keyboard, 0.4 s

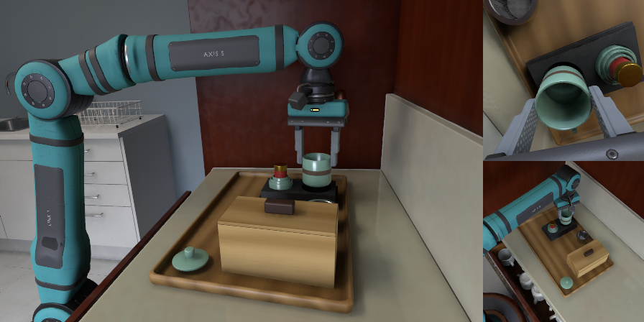R 147 209 651, 0 100 0, -91 0 41, 59. Camera 311, -2 30 95, 100 6 0

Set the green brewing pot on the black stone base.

> f15 x6
